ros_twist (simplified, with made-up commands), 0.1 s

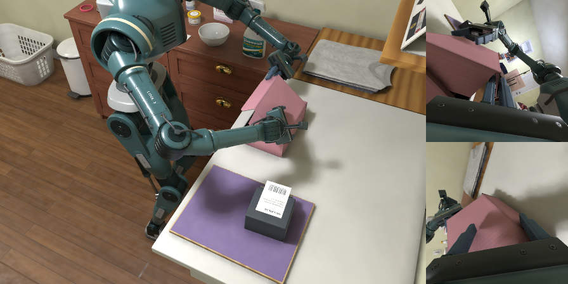R 538 -76 103, 20 81 -55, 48 -57 -67, 92. L 449 90 147, -24 -97 1, -64 16 75, 10. Base. Camera 560 -1064 1027, -19 66 -73, 96 27 -1

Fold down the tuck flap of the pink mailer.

right_twist: {linear: {x: 0.000, y: 0.000, z: 0.000}, angular: {x: 0.00, y: 0.00, z: 0.00}}
right_gripper: {position: 0.092}
left_twist: {linear: {x: -0.016, y: 0.005, z: 0.036}, angular: {x: 0.28, y: 1.08, z: -0.01}}
left_gripper: {position: 0.028}
cmd_vel: {linear: {x: 0.000, y: 0.000}, angular: {z: 0.00}}
